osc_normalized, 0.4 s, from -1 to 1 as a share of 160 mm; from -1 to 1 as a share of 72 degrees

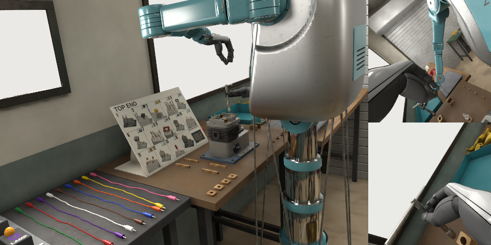R 497 -352 184, 76 65 0, 63 -74 -24, 4, tips 15 38 124, 20 56 125, 5 57 124. L 334 -96 382, -9 -33 -94, 25 90 -34, 4, tips 15 -37 124, 24 -56 125, 6 -56 125. Base. Camera -350 1057 498, 61 -74 -26, -79 -61 -10

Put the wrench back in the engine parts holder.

[0.004, 0.006, -0.148, 0.000, 0.000, 0.000, 1.00, 0.000, 0.000, 0.000, 0.000, 0.000, 0.000, 0.000, 0.000, 0.000, 0.000, 0.000, 0.000, 0.000, 0.000, 0.000, 0.92, 0.000, 0.000, 0.000, 0.000, 0.000, 0.000, 0.000, 0.000, 0.000, 0.000, 0.000, 0.000]
